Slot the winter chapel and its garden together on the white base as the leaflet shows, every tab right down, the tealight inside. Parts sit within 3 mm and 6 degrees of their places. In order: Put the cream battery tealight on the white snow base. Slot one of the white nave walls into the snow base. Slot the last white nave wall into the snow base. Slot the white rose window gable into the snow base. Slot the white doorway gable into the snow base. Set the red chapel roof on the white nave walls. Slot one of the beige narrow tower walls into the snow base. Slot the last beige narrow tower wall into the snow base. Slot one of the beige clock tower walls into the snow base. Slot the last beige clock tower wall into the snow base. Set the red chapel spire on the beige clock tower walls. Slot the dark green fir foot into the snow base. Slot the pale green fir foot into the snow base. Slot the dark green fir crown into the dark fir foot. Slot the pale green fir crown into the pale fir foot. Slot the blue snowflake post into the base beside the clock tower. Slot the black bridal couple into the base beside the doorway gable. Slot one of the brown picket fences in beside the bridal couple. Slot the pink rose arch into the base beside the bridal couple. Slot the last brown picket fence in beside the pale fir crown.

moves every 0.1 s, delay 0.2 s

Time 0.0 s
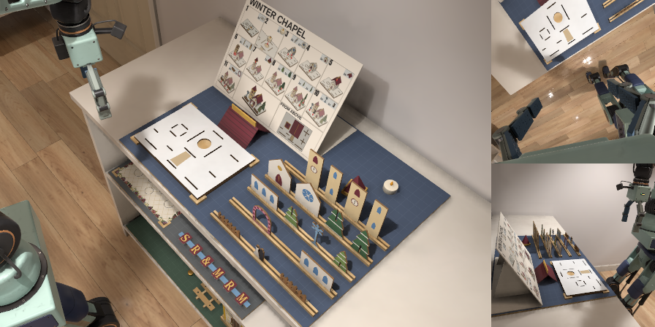C550 R416699460500600500543500410138e396598380

hold
B503498504
B511492514
B522484528
B532477540
B539473548
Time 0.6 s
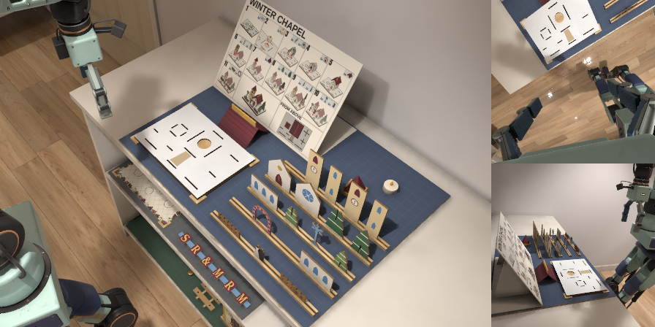C550 R417699460500600500547500412138e401598380

B542472552
B542472553
B538474547
B530479538
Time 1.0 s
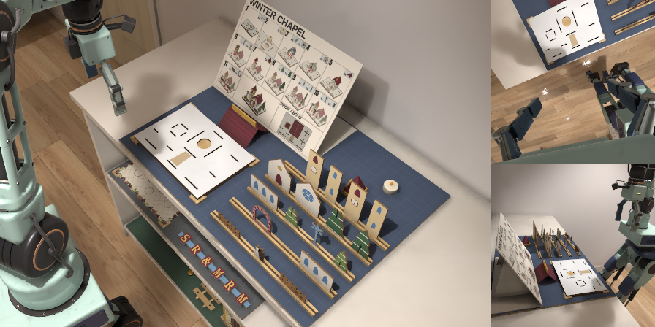C550 R423699462500600500560500420138e418598380

B520486526
B509494512
hold
hold
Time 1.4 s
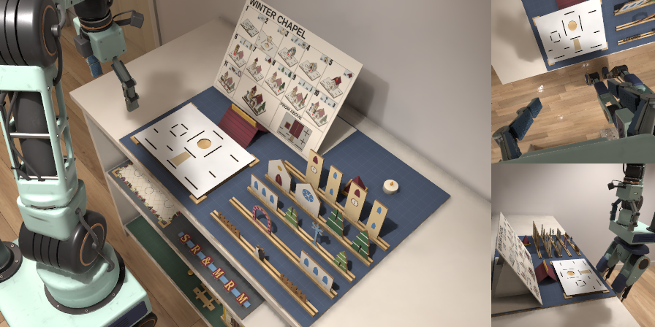C550 R426699464500600500567500426138e428598382

hold
hold
hold
hold
R510501499500500500460
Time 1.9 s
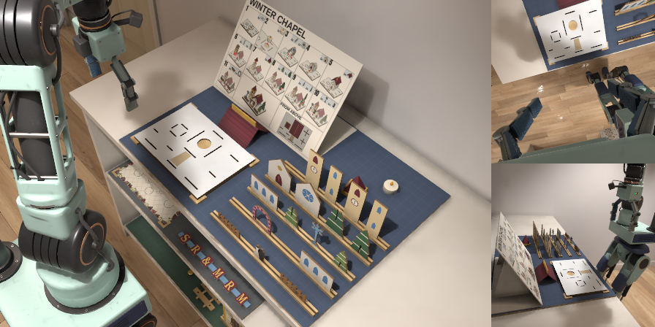C550 R426699464500600500567500425138e428598382

R521503497501500499460
R531504496501500499460
R538504495501500499460
R544505495501500498460
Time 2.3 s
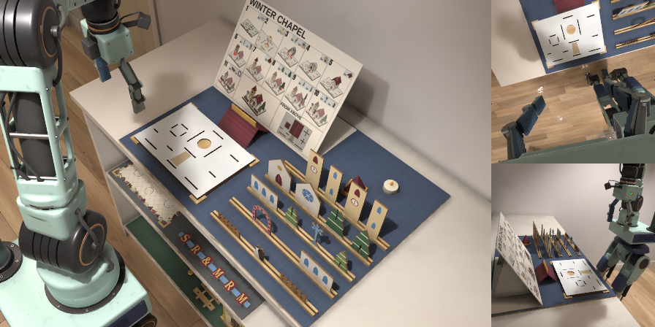C550 R434700463501600501567500426114e429598381

R549506494502500498460
R551506494502500498471
R553506494502500497500
R554507493502500497500
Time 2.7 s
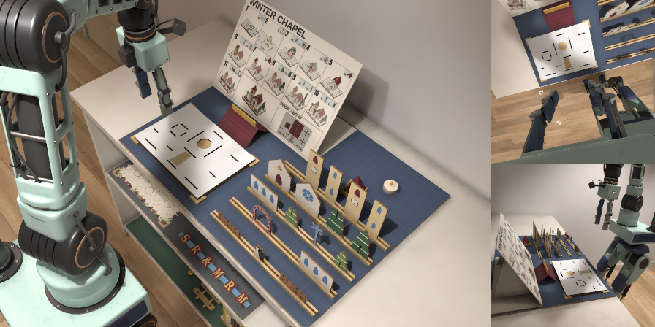C550 R454702460503600503567500426056e432598380

R554507493502500497500
R554507493502500497500
R554507494502501496500
R554507494502501496500
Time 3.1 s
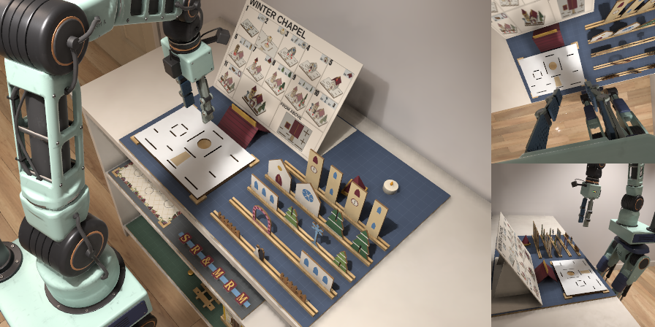C550 R478705457506600506567500426056e437599382

R553506494503500497500
R554506493503500497500
R555507493503500496500
R554507494503500496500
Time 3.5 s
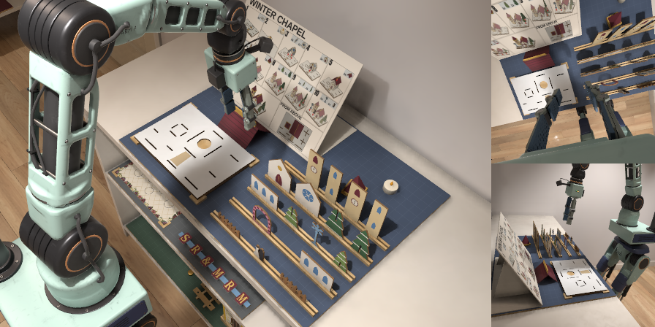C550 R502708454510599510567500425056e445602385

R553507493503500496500
R554507493503500496500
R553507493502500497500
R554506494502500497500
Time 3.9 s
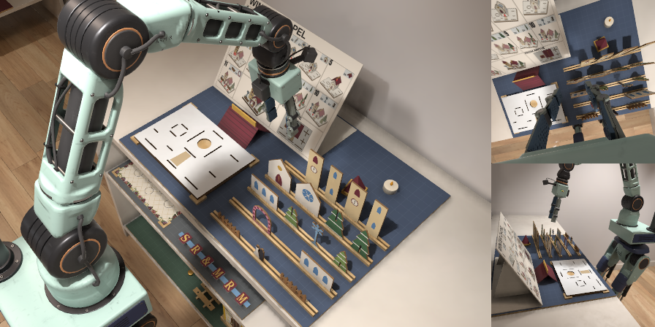C550 R526711451515598514567500426056e456606388

R554506494503500497500
R553507493503500497500
R553507493502501496500
R551506494502501497500
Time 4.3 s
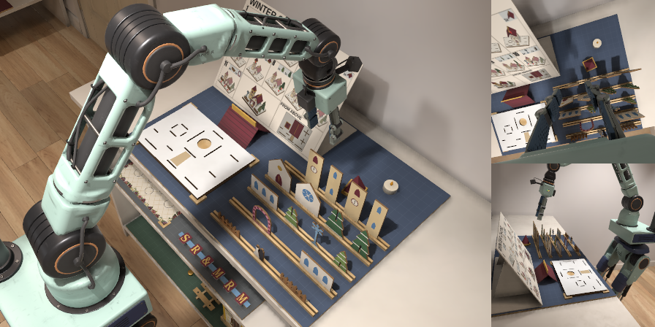C550 R549714448518597517567500426056e470614391

R547506495502500497500
R541505495502500497500
R535504496
R526503497501500498500
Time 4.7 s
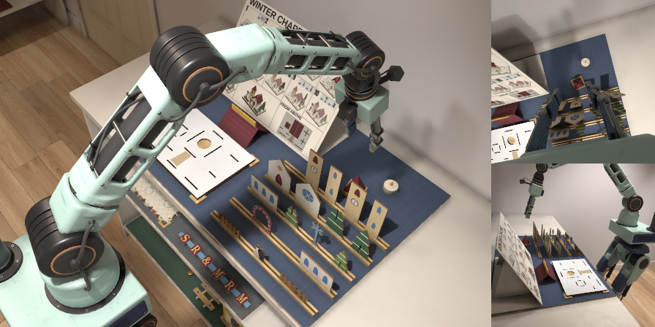C550 R570717446522596519567500425056e482624391

R516502499
R507501500501500499500
R502500500
hold
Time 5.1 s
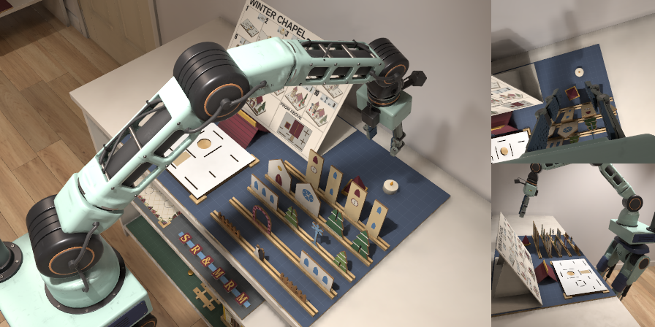C550 R578718445523595520567500426056e487629391

hold
hold
hold
R503510501500503500500
R507521502500506500500
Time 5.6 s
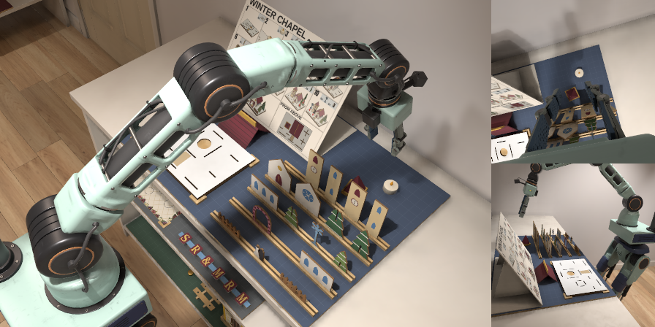C550 R578718445523595520567500426056e487629391

R511533504500508500500
R514540504500510499500
R515545504500511499500
R514546504500512500500
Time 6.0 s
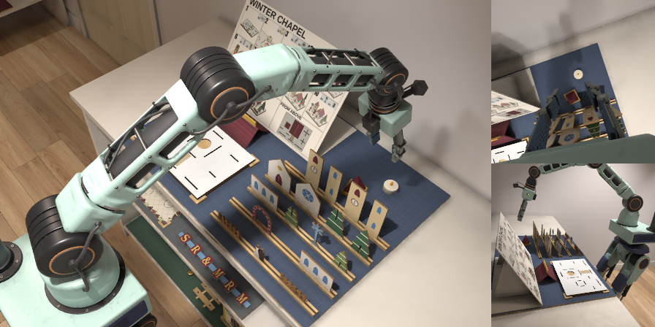C550 R582729446525595518559500419056e491636396

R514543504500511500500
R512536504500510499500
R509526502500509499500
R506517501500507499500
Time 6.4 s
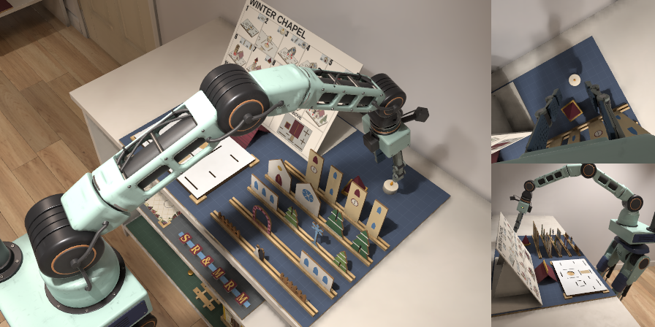C550 R588748448527595513545499411056e496651402

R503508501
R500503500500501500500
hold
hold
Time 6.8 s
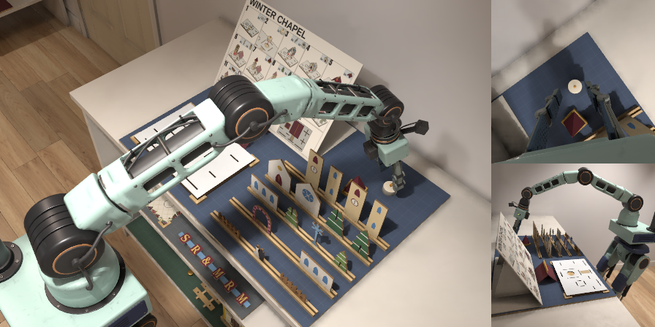C550 R590754448529595511537499407056e497655404

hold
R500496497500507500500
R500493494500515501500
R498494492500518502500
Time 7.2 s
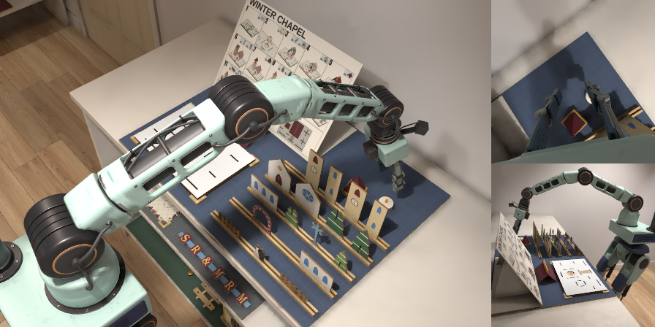C550 R590754448529595510536499407056e497655405

R496497489500518502500
R495499487500519502500
R494501487500519502500
R493504488499519502500
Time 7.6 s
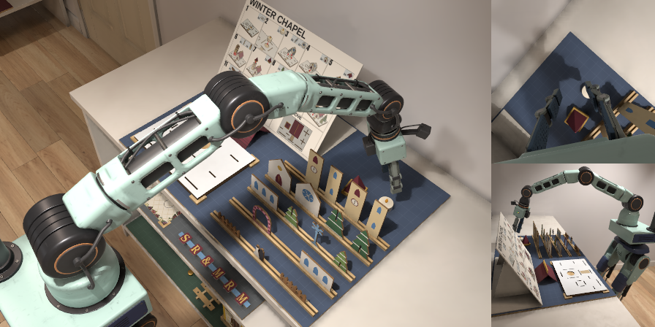C550 R589752444528596503509500400056e495654408

R494505488499518502500
R494505490500518502500
R496504491500516501500
R497502495499510501500
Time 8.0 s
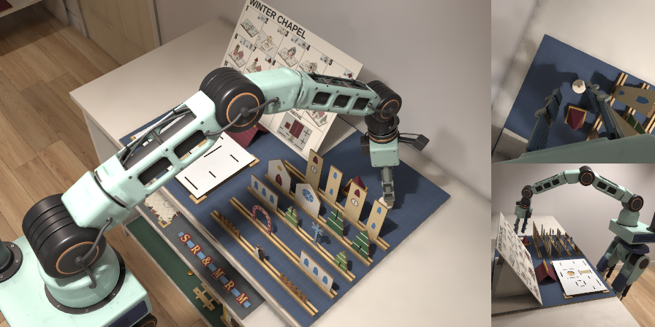C550 R586753438525597495481500402056e493655410

hold
hold
hold
R502508500
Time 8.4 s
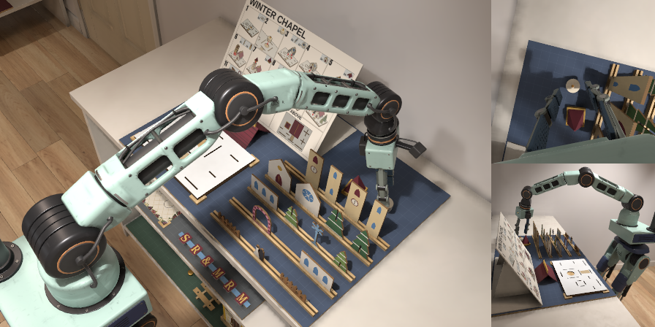C550 R585754437523597491468499405056e493656411

R503515499
R504520498
R505518499501500500500
R504515499
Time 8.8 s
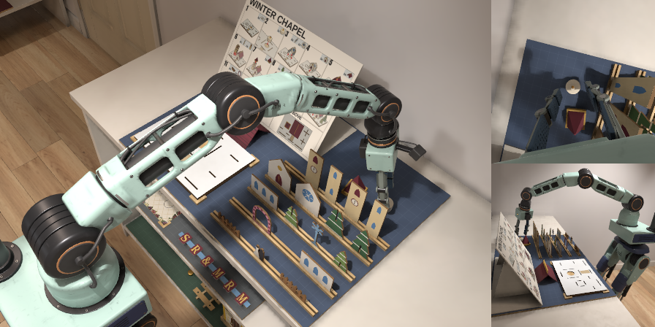C550 R586758436523597491469499405056e495660411

R502509499
R501504500
hold
hold
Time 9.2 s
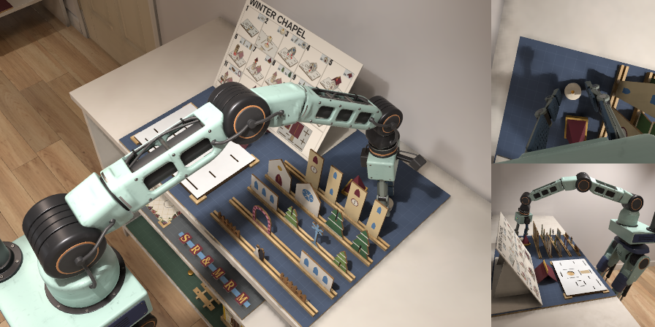C550 R588764436523597492469499405056e496664411

R500500500500500500471
hold
hold
hold
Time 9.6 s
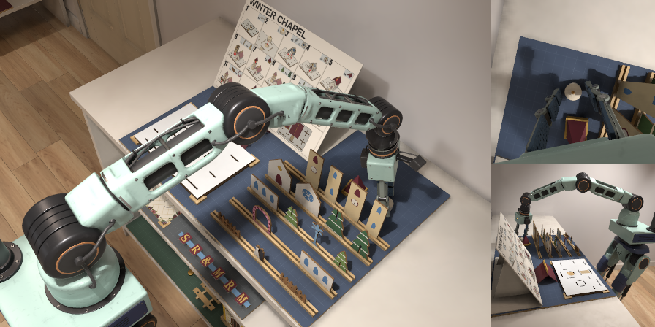C550 R588764436523597492469499405048e496664411

hold
hold
R500498500
R500488500
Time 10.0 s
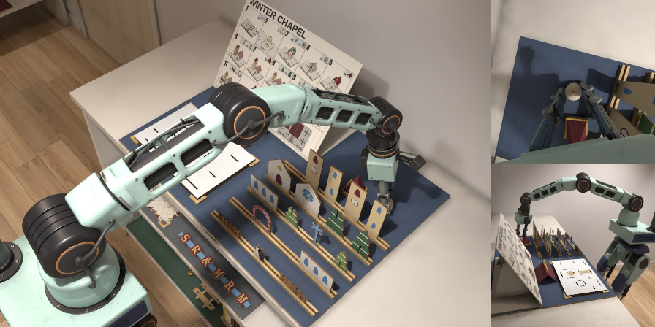C550 R588764436523597492469499405035e496664411

R500477501
R497469509
R492466519500501500500
R486466529499503500500
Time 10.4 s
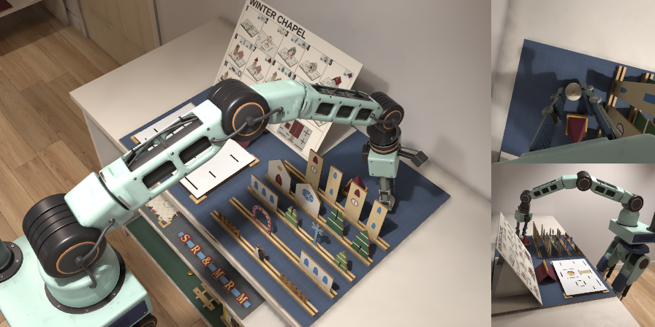C550 R588757437523597492469500405035e495659411

R478470535499503500500
R470475537500503500500
R464481535500504501500
R458488531500505501500
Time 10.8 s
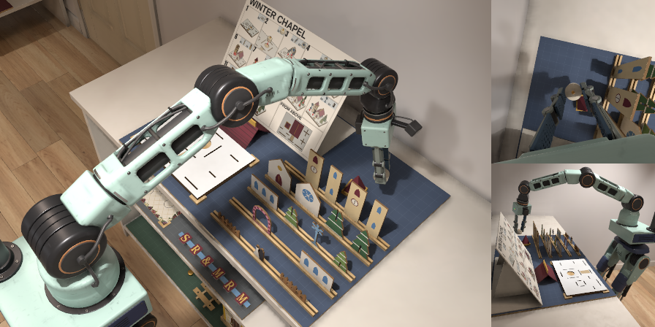C550 R580743450523597491465500406035e487653417

R454494528500505500500
R451497525500505500500
R451500521499505501500
R450504519499505501500
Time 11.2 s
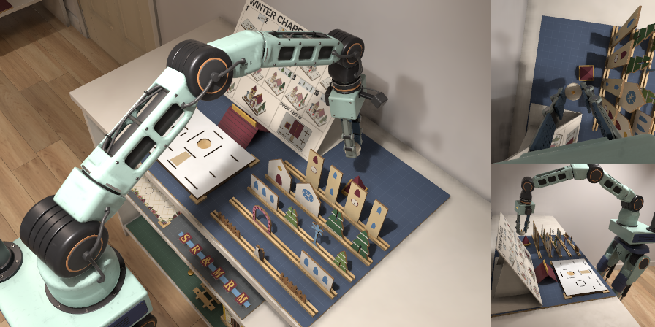C550 R561738463523597490459500409035e474644424

R448506518500505501500
R448507515500505500500
R448509514500505500500
R448510513499505501500
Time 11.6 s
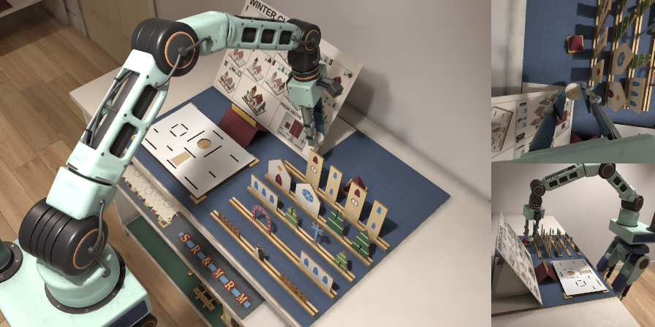C550 R538740472521597488452500412035e460638429

R448510512499505501500
R448512512500504500500
R448512512500504500500
R447512511500504501500
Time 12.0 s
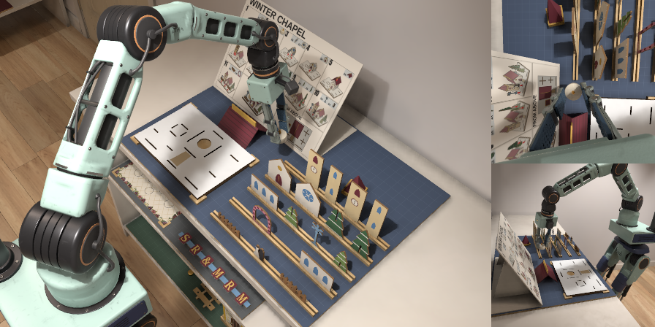C550 R516745477521597486445500416035e446635432

R448512511500503501500
R448513510500503501500
R448514510
R454513509500502500500
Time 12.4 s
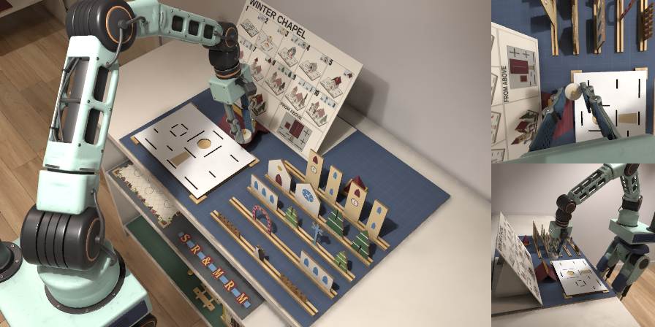C550 R493750482520597486441500419035e433634434

R460512508500502500500
R472510506
R482507504500501501500
R492505502
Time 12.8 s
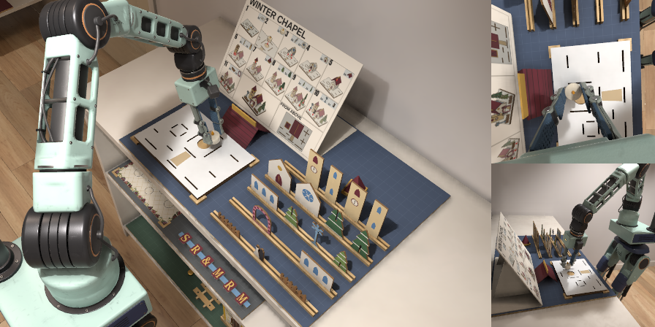C550 R473756486520597485439500421035e424636436

R498503501
R500502500
hold
hold
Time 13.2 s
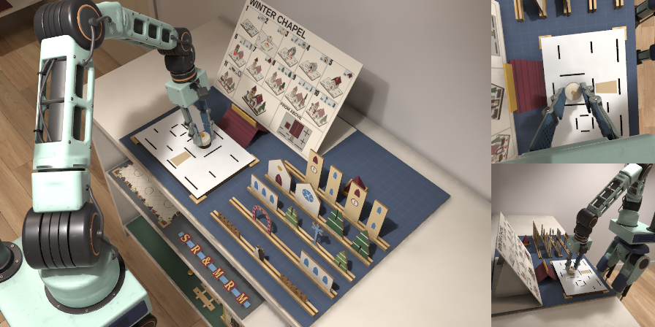C550 R470758487519597485438499421035e423637437

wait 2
R501502501
R501504501
R500505500
R500505500
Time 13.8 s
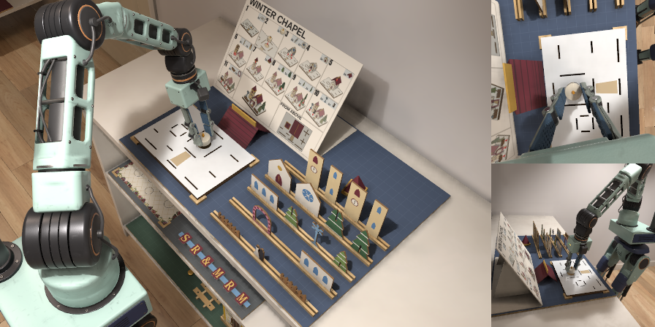C550 R470758487519597485438499421035e423637437

R500505500
R500505500
R500505500
R500504500
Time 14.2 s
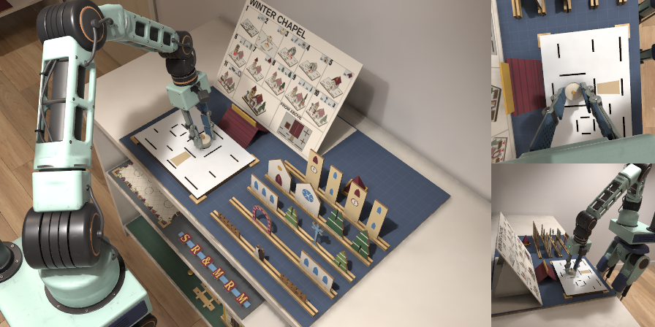C550 R470760487519597485438499421035e424639438

R500504500
R500500500
hold
hold
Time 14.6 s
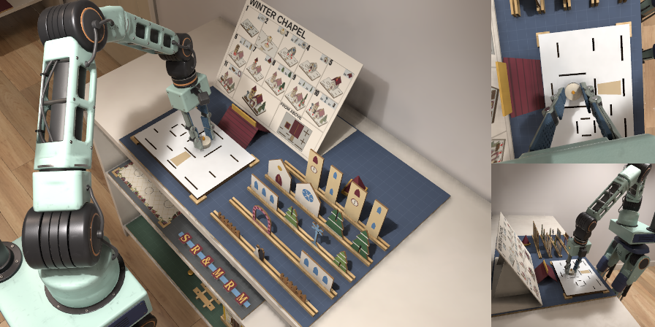C550 R470762487519597485438500421035e424639438

hold
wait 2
R500500500500500500517
hold
hold
